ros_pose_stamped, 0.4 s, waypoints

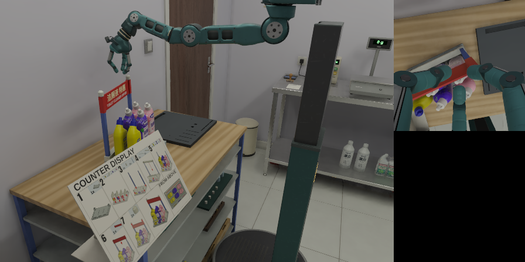R 754 137 403, 17 -9 -98, -62 -79 -3, 25, tips 0 -21 152, 18 10 152, -18 11 152. Base. Camera -186 1234 718, 40 -82 -41, -90 -44 2
pose: {position: {x: 0.7537, y: 0.1366, z: 0.4034}, orientation: {x: 0.940, y: -0.326, z: 0.095, w: 0.017}}
gripper: {position: 0.0252}
thumb: {thumb_x: 0.0000, thumb_y: -0.0209, thumb_z: 0.1521}
index: {index_x: 0.0180, index_y: 0.0104, index_z: 0.1519}
middle: {middle_x: -0.0182, middle_y: 0.0105, middle_z: 0.1524}
base: {forward: 0.0000, left: 0.0000, turn_left: 0.000}

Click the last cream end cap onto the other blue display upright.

pose: {position: {x: 0.7559, y: 0.1800, z: 0.4081}, orientation: {x: 0.969, y: -0.128, z: 0.200, w: 0.072}}
gripper: {position: 0.0254}
thumb: {thumb_x: 0.0000, thumb_y: -0.0210, thumb_z: 0.1521}
index: {index_x: 0.0179, index_y: 0.0108, index_z: 0.1519}
middle: {middle_x: -0.0185, middle_y: 0.0111, middle_z: 0.1528}
base: {forward: -0.0002, left: 0.0000, turn_left: 0.000}
